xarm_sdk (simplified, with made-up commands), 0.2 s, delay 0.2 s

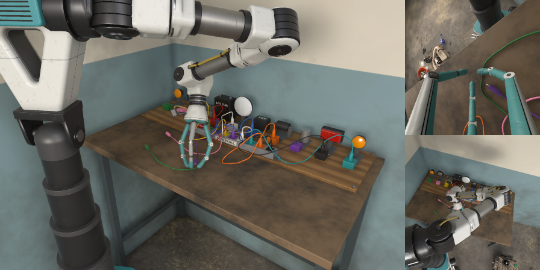R 237 -318 30, -50 2 -86, 86 -2 -50, 29, tips 0 -20 200, 18 10 200, -20 11 199. Base. Camera -655 -488 608, 88 13 -46, 14 -99 -1
arm.set_servo_cartesian([237.0, -317.8, 30.3, -149.8, -0.3, 88.4])
arm.set_gripper_position(143)
arm.move_thumb(0.0, -20.2, 199.7)
arm.move_index(17.7, 10.2, 199.7)
arm.move_middle(-19.7, 11.3, 199.3)
base.move(0.0, 0.0, 0.0)

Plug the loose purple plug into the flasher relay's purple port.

arm.set_servo_cartesian([306.8, -319.6, 55.2, -160.7, -0.2, 88.4])
arm.set_gripper_position(127)
arm.move_thumb(0.0, -19.1, 199.7)
arm.move_index(16.3, 9.3, 199.7)
arm.move_middle(-17.0, 9.9, 199.3)
base.move(0.1, -0.1, 0.0)
